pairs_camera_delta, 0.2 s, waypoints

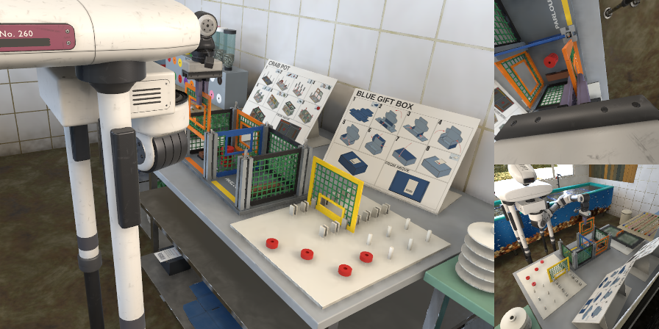R -139 -195 1299, -7 91 41, -86 16 -49, 4. Base. Camera 1405, 6 -91 -41

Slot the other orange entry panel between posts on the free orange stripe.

position x=-5 y=+74 z=+33 rotation rx=+0.1 ry=+0.0 rz=+0.0 grip=-4 | base forward=+0 left=+0 turn_left=+0.0
